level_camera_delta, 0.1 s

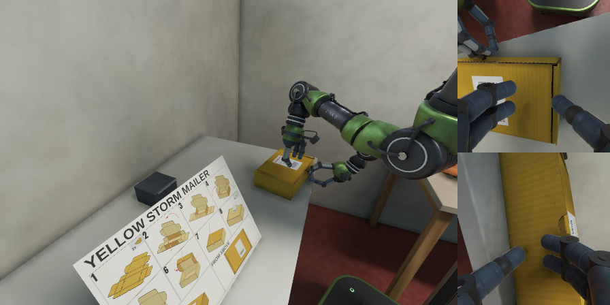R 361 537 774, -93 31 21, -26 -93 25, 16, tips 0 -17 145, 12 16 147, -12 16 146. L 238 402 688, 19 96 20, -67 28 -69, 36, tips 0 27 146, 12 -26 147, -12 -26 147. Base. Camera 582, 0 48 88, 100 0 0

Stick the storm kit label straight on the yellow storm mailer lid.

R512493494500500500516t500490501i500510500m500513501 L500500500500500500501t500500500i500500500m500500500 B500500500
